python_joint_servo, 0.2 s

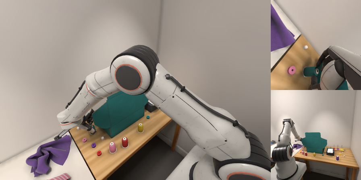R joints -30 47 89 -78 52 63, 701 192 46, -6 -42 -91, 99 -12 -1, 24, tips 24 35 155, 24 98 157, 9 62 105, -14 57 94, -30 55 85. Torso joints 562. Base. Camera 97 321 675, 66 -54 -53, -64 -77 -1
arm.servo_j([-0.518, 0.826, 1.554, -1.361, 0.899, 1.107])
arm.gripper.move(0.024)
arm.move_thumb(0.024, 0.035, 0.155)
arm.move_index(0.024, 0.098, 0.157)
arm.move_middle(0.009, 0.062, 0.105)
arm.move_ring(-0.014, 0.057, 0.094)
arm.move_little(-0.030, 0.055, 0.085)
torso.move(0.562)
base.move(0.000, 0.000, 0.000)

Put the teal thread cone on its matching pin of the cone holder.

arm.servo_j([-0.518, 0.827, 1.554, -1.362, 0.899, 1.109])
arm.gripper.move(0.017)
arm.move_thumb(0.024, 0.040, 0.155)
arm.move_index(0.024, 0.093, 0.157)
